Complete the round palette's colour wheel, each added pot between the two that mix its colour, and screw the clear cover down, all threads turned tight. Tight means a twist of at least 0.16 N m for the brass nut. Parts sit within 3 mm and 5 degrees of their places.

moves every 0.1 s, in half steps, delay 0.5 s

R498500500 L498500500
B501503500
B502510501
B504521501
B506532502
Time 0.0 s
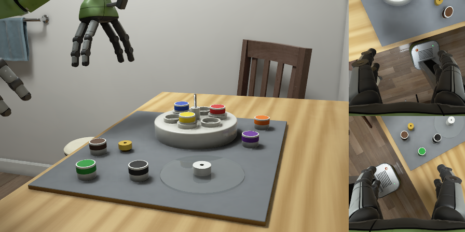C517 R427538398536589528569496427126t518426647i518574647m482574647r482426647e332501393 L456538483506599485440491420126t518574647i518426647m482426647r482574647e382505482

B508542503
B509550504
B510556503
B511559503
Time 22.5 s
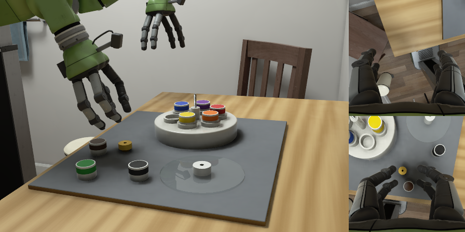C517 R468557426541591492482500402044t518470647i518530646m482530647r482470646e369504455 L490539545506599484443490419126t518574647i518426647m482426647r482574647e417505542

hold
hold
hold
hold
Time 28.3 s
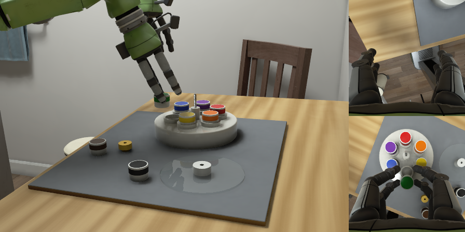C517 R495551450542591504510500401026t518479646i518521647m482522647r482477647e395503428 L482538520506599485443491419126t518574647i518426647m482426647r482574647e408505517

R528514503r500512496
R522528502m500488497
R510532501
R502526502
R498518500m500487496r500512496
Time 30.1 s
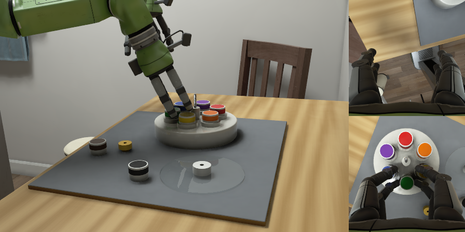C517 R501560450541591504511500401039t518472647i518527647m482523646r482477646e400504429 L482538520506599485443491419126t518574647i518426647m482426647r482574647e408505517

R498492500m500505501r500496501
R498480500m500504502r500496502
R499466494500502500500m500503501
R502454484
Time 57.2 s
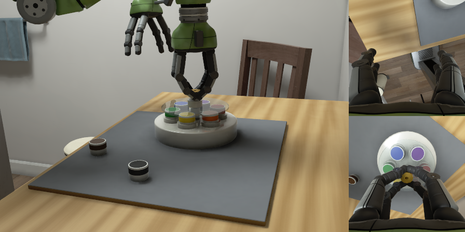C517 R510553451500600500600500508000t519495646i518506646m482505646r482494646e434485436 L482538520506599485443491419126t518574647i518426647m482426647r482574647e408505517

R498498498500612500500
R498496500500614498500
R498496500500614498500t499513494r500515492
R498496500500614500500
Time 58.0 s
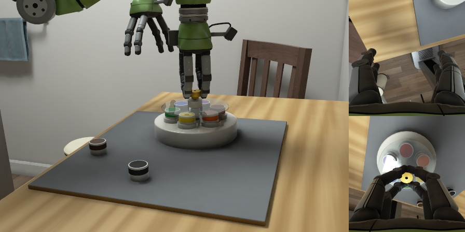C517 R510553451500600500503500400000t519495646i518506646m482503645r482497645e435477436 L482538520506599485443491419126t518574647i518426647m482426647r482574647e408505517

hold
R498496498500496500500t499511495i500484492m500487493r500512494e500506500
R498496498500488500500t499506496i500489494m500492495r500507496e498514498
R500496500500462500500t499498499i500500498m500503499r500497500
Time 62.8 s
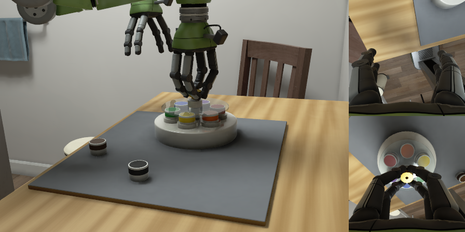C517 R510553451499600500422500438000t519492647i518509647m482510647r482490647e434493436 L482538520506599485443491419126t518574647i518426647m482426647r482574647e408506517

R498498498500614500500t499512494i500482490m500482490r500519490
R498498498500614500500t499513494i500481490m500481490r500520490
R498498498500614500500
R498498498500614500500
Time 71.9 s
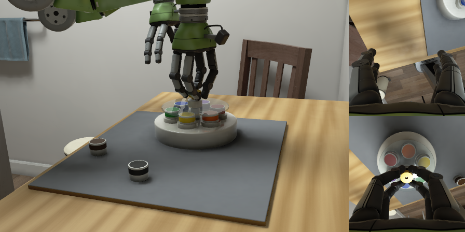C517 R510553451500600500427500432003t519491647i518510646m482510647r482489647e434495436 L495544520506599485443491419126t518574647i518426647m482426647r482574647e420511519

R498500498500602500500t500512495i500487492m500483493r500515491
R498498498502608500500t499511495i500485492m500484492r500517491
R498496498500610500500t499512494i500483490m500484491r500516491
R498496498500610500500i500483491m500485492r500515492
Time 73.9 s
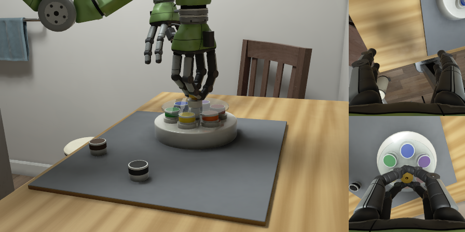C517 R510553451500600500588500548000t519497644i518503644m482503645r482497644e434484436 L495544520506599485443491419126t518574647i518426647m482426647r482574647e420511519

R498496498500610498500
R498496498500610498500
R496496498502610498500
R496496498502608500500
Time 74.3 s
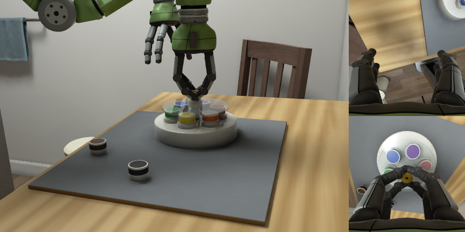C517 R510553451500600500598500482000t519497644i518504644m482503645r482497644e434481436 L495544520506599485443491419126t518574647i518426647m482426647r482574647e420511519

R498496498500610500500
R498496498500610500500
R498496500500602500500t499510495
R498496500500566500500
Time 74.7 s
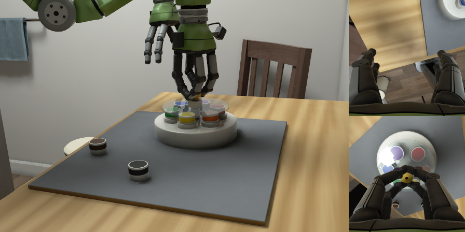C517 R510553451500600500549500413000t519497644i518503644m482503645r482497644e435476436 L495544520506599485443491419126t518574647i518426647m482426647r482574647e420511519

Re492548497
R498496498t499508497i500488494m500488494r500512494
Rt499506497i500491495m500490495r500510495
Rt499506497i500491495m500491495r500509495
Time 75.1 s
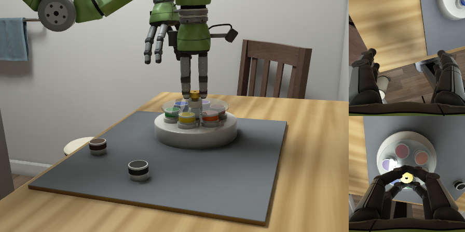C517 R510553451500600500476500403000t519497645i518503644m482503645r482497645e435475436 L495544520506599485443491419126t518574647i518426647m482426647r482574647e420511519

R498496498500498500500t499502498i500496497m500495497r500505497
R498496498500490500500t499495500i500504500m500504500r500496500
R498496498500462500500t499490502i500510502m500511502r500490502
R498496500500432498500t499489502i500510502m500512502r500489502
R498498498500408498500t499491502i500509502m500511502r500490502
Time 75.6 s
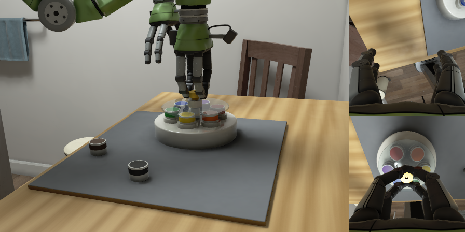C517 R510553451500600500465500406000t519497645i518503644m482503645r482497645e435475436 L495544520506599485443491419126t518574647i518426647m482426647r482574647e420511519

R496500498500396500500t500496501m500507501r500493501
R496500498500390502500t500500501i500501500m500501500r500499500
R498500498500388500500t500501500i500499500
R498498498500390500500m500498500r500502500
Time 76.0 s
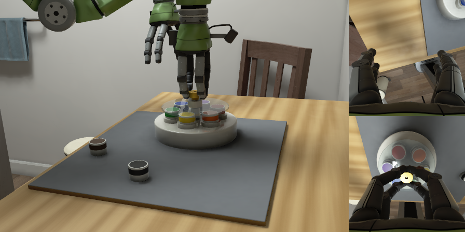C517 R510553451500600500482500402003t519490646i518509645m482508645r482491646e436475436 L495544520506599485443491419126t518574647i518426647m482426647r482574647e420511519

R496498498500390500500
R496498498500390500500
R496500498500390500500
R498500498500390500500
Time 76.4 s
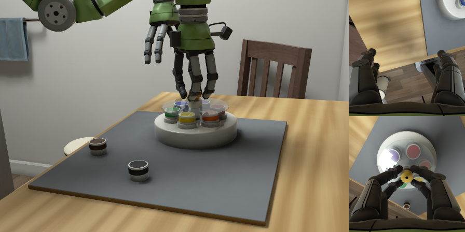C517 R510553451500600500553500415014t518485647i518515646m482516647r482484647e435478436 L495544520506599485443491419126t518574647i518426647m482426647r482574647e420511519

R498500500500390500500
R498498500500390500500
R496498498500390500500
R498498498500390500500
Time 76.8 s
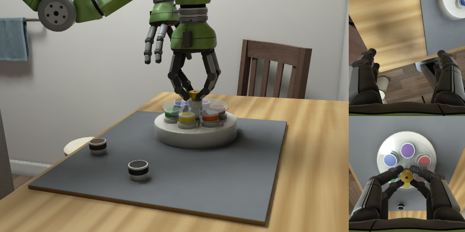C517 R510553451500600500599500487012t518486647i518514646m482515647r482486647e434482436 L495544520506599485443491419126t518574647i518426647m482426647r482574647e420511519

R498498498500388500500
R498498500500390500500
R496500498500390500500
R496500498500390500500
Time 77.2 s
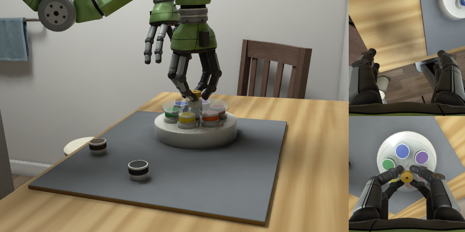C517 R510553452500600500585500553012t518486647i518514646m482514647r482486647e434484436 L495544520506599485443491419126t518574647i518426647m482426647r482574647e420511519

R498498498500390500500
R498498498500390500500
R498498500500390500500
R498498500500390498500
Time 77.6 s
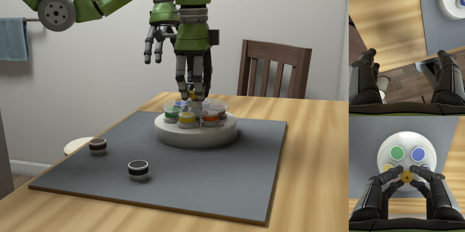C517 R510553451500600500523500597012t518486647i518514646m482514647r482486647e434486435 L495544520506599485443491419126t518574647i518426647m482426647r482574647e420511519

R498498498500388498500
R496498498500390500500
R498498498500390500500
R498498498500390500500
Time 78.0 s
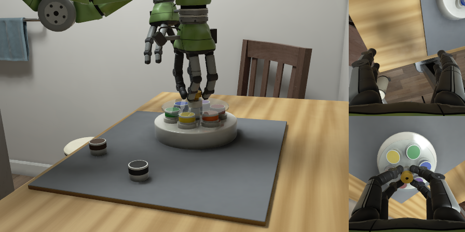C517 R510553451500600500439500579012t518486647i518514646m482514647r482486647e434489435 L495544520506599485443491419126t518574647i518426647m482426647r482574647e420511519

R498498498500390500500
R498498498500390500500
R496498500500396498500
R496498500500432498500
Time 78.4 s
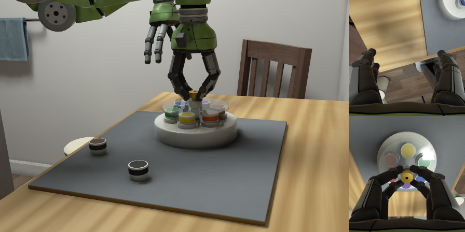C517 R510553451500600500403500522012t518486647i518514646m482514647r482486647e434491435 L495544520506599485443491419126t518574647i518426647m482426647r482574647e420511519

R496500498
R498498498500496500500
hold
Rt500503500i500498500m500497500r500503500
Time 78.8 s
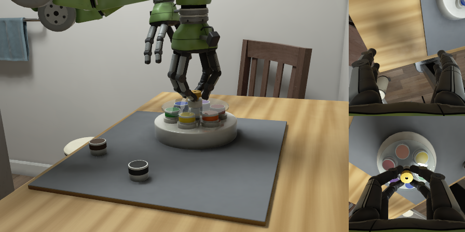C517 R510553451500600500415500447012t518486647i518514646m482514647r482486647e434493436 L495544520506599485443491419126t518574647i518426647m482426647r482574647e420511519

R498498498500502500500t500506500i500495500m500495500r500506500
R498498498500504500500m500495500
R498498498500506500500t500506500i500495500m500495500r500506500
R498500498500508500500t500500499i500495500m500497500r500501499
R496500498500510500500i500495500m500500499
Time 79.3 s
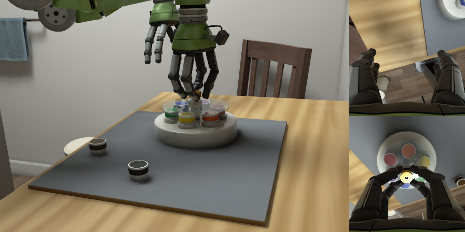C517 R510553451500600500428500431012t518486647i518514646m482514647r482486647e434494436 L495544520506599485443491419126t518574647i518426647m482426647r482574647e420511519

R496498498502518500500t500504499i500496499m500495498r500506498
R498498498502542500500t500510497i500490495m500488495r500514495
R498498500500570500500t500513496i500487493m500485494r500517493
R498498498500592500500t500510495m500487494
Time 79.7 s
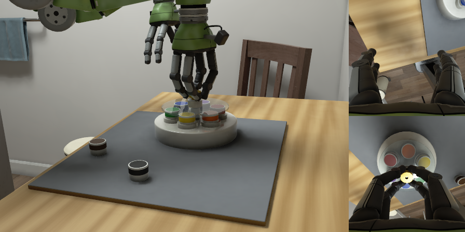C517 R510553451500600500426500433002t519492647i518509647m482510647r482490648e434494436 L495544520506599485443491419126t518574647i518426647m482426647r482574647e420511519

R498498498500602500500t499511495i500486492m500486493r500517492
R498498498500608500500t499512494i500483491m500484492r500518491
R498498498500608500500t499513494i500481490m500482491r500520490
R496498498500608500500
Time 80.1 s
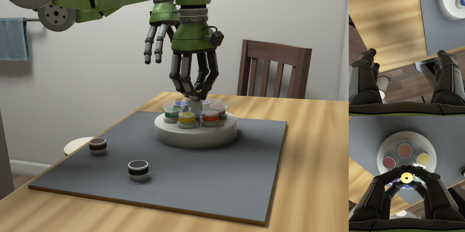C517 R510553451500600500409500458000t519494646i518506646m482506646r482493646e434493436 L495544520506599485443491419126t518574647i518426647m482426647r482574647e420511519

R496498498500610500500r500519490
R496498498500610500500
R496498498500610500500
R496498498500608500500
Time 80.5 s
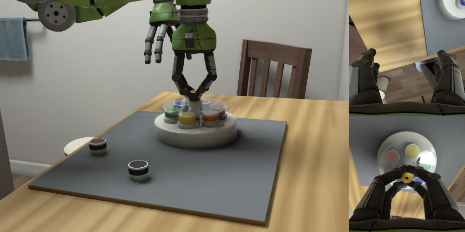C517 R510553451500600500402500522000t519495646i518507646m482506646r482494646e434491435 L495544520506599485443491419126t518574647i518426647m482426647r482574647e420511519

R496498498500608500500
R498498498500608500500
R498498498500610500500
R498498498500610500500e504490500
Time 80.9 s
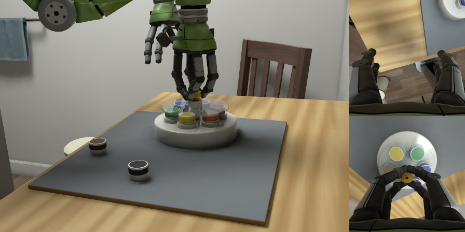C517 R510553451500600500445500584000t519495646i518506646m482506646r482494646e434489435 L495544520506599485443491419126t518574647i518426647m482426647r482574647e420511519

R496498498500610500500
R498498498500608500500
R498498498500608500500
R498498498502610498500
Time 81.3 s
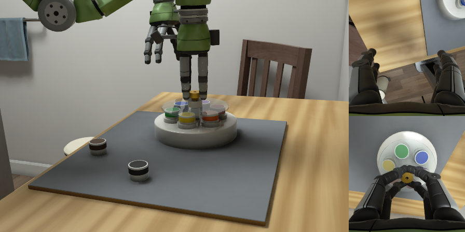C517 R510553451500600500519500598000t519496646i518507646m482506646r482495646e434486436 L495544520506599485443491419126t518574647i518426647m482426647r482574647e420511519

R498498498502610498500
R496498498500610500500
R498498498500608500500
R498498498500608500500
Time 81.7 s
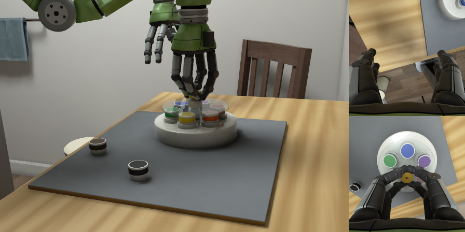C517 R510553451500600500583500556000t519496646i518507646m482506646r482495646e434483436 L495544520506599485443491419126t518574647i518426647m482426647r482574647e420511519

R498498498500608500500
R498498498500610500500
R496498498500610500500
R496496498500608498500t499513493
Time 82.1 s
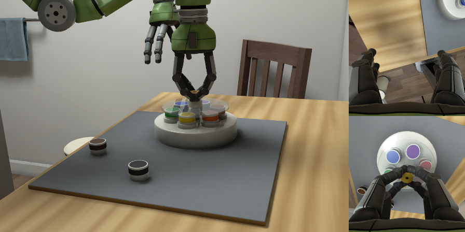C517 R510553451500600500598500482000t519496646i518507646m482506646r482495646e435480436 L495544520506599485443491419126t518574647i518426647m482426647r482574647e420511519

R498498498500608498500
R498498498500610500500
R498496498500602500500
R498498498500566500500
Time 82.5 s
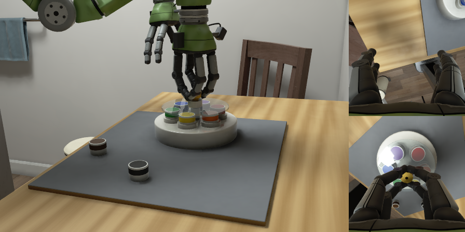C517 R510553451500600500557500418000t519496646i518507646m482503645r482498645e436475436 L495544520506599485443491419126t518574647i518426647m482426647r482574647e420511519

R498498498500528500500
hold
hold
R498498498500494500500
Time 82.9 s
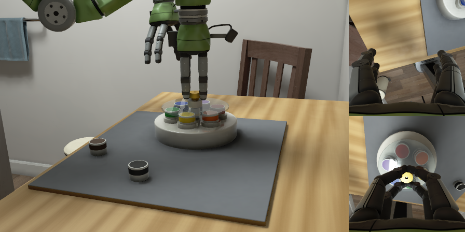C517 R510553451500600500484500401000t519496646i518507646m482503645r482498645e435475436 L495544520506599485443491419126t518574647i518426647m482426647r482574647e420511519

R498498498500488500500t499507496i500487494m500490495r500510495
R498498498500462500500t499498499i500498498m500502499r500498499
R498498498500432500500t499491500i500506500m500510501r500490501
R498496500502408500500t499491501i500508501m500512503r500488502
